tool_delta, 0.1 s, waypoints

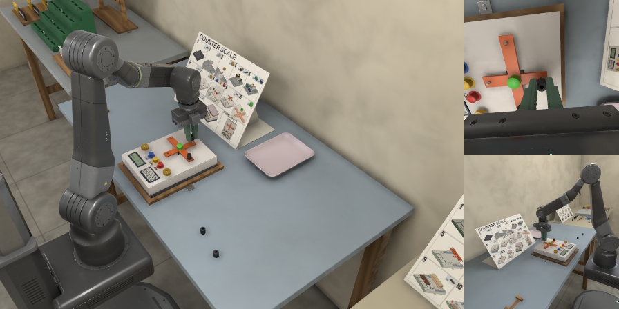R -151 955 1203, 0 100 0, 82 0 57, 14. Base. Camera 1050, -1 65 76, 100 1 0

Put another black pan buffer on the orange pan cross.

R500500503499500499486 B500500500
